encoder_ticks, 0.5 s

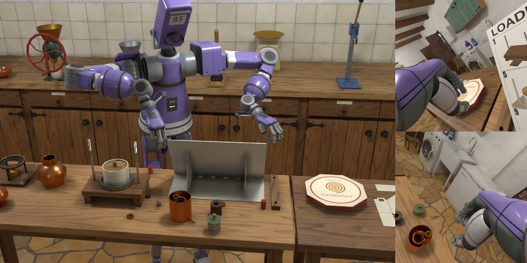R joints 124 57 -110 117 65 -63 66, 495 -190 1152, 6 2 -100, 100 4 6, 28, tips 15 26 124, 23 69 126, 6 68 125, -10 40 66. L joints 17 88 -44 135 -16 -63 106, 397 359 1011, 46 16 -87, -84 -26 -48, 17, tips 15 -31 124, 21 -63 125, 4 -63 125, -13 -64 122. Torso joints 522. Base. Camera 2020 -582 1959, -85 30 -43, 35 94 -2
3464,2696,800,3380,2784,1332,2799,28,15,26,124,23,69,126,6,68,125,-10,40,66,2237,3050,1544,3582,1870,1326,3259,17,15,-31,124,21,-63,125,4,-63,125,-13,-64,122,522,0,0,2048

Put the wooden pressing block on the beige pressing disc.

3464,2699,800,3381,2785,1333,2798,28,15,26,124,23,69,126,6,68,125,-10,40,66,2237,3049,1544,3584,1870,1323,3257,17,15,-31,124,21,-63,125,4,-63,125,-13,-64,122,522,54,83,2048
